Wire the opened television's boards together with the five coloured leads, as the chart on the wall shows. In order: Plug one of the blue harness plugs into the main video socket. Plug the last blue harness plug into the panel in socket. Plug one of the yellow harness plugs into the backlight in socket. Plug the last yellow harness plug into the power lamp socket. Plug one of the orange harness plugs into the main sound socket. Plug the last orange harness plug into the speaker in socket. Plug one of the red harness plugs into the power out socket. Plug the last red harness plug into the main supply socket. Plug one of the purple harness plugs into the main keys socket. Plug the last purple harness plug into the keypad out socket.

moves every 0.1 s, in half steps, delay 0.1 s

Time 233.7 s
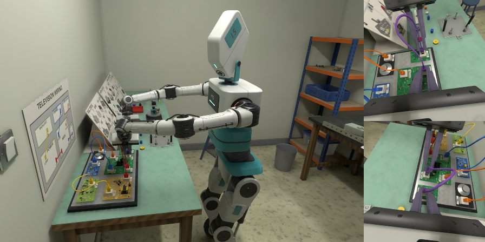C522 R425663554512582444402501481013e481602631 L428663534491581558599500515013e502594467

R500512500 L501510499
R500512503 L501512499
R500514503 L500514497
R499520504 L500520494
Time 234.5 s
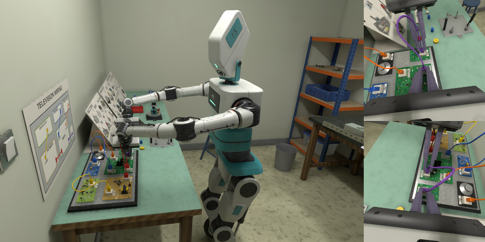C522 R425666554512581443402501481013e481605630 L428666534490580559599501516013e502597466

R497528508
R497522506 L500522492
R499516504 L499516496
R499510501 L500510497
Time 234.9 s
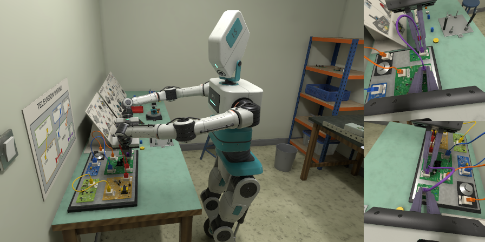C522 R425666554512581443402501481013e481605630 L428666534490580559599500516013e502598467

R500506500 L499504499
R500504500
hold
hold
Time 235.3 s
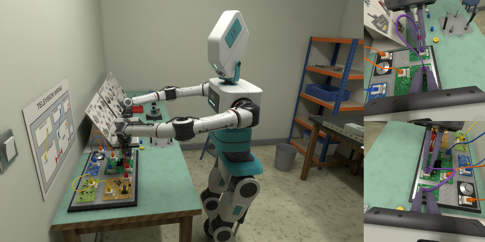C522 R425666554512582444402502481013e481605630 L428666534491581558599499516013e502597467

R500504500500500500513 L499504499499500501513
Re497492500
hold
hold
hold
